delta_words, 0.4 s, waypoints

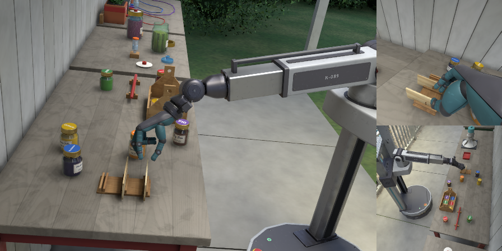R -41 624 1015, 2 90 -44, -100 0 -4, 22, tips 15 29 122, 24 66 123, 7 66 123, -8 31 78, -18 32 70. Base. Camera 1523, 6 45 89, 99 -12 0

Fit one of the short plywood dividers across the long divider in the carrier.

R left 1 down 44 near 2 tipaway 0 open 1t500500500i500500500m500500500r500500500l500500501
